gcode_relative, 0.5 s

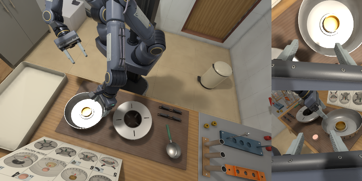R 413 -61 231, 28 87 -41, 89 -40 -23, 60. L 529 158 116, 36 -17 -92, -43 -90 0, 84. Base. Camera 687 372 759, -47 -16 -87, -53 84 13

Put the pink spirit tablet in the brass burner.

T1 G91 G1 X1.2 Y65.3 Z-64.5 A-18.6 B3.4 C-6.5 S55.9
T2 G91 G1 X-55.2 Y91.6 Z54.4 A-0.7 B-0.6 C-1.0 S84.5
